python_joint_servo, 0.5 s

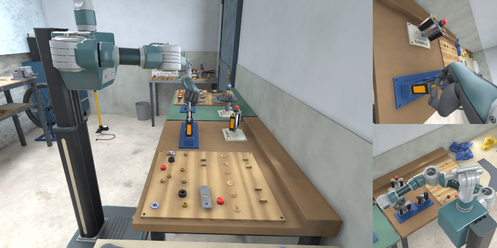R joints 87 -21 -103 66 75 -116 123, 443 179 106, -24 -24 -94, 71 -70 0, 0, tips 18 36 106, 18 59 108, 7 43 66, -10 40 59, -21 40 54. Torso joints 733. Base. Camera 499 -869 440, -6 92 -38, 100 7 1
arm.servo_j([1.512, -0.374, -1.798, 1.148, 1.308, -2.020, 2.152])
arm.gripper.move(0.000)
arm.move_thumb(0.018, 0.036, 0.106)
arm.move_index(0.018, 0.059, 0.108)
arm.move_middle(0.007, 0.043, 0.066)
arm.move_ring(-0.010, 0.040, 0.059)
arm.move_little(-0.021, 0.040, 0.054)
torso.move(0.733)
base.move(0.000, 0.000, 0.000)

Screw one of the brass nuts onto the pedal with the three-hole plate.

arm.servo_j([1.518, -0.374, -1.812, 1.160, 1.306, -2.002, 2.133])
arm.move_thumb(0.019, 0.042, 0.103)
arm.move_index(0.020, 0.051, 0.104)
arm.move_middle(0.007, 0.044, 0.063)
arm.move_ring(-0.011, 0.042, 0.057)
arm.move_little(-0.021, 0.042, 0.051)
torso.move(0.736)
